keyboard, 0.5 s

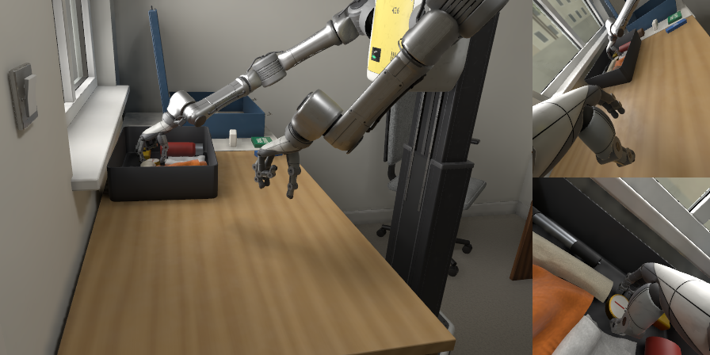R -384 530 1488, -2 100 0, -98 -2 -19, 43, tips 14 21 134, 26 80 135, 7 82 135, -11 46 61. L 46 399 971, 0 100 0, 74 0 -67, 69, tips 12 -8 134, 26 -93 135, 7 -94 136, -11 -44 71. Base. Camera 551, 2 36 93, 100 -5 0

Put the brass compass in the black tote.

R> z9 thumb 1 -26 5 index 2 14 2 middle 0 14 3
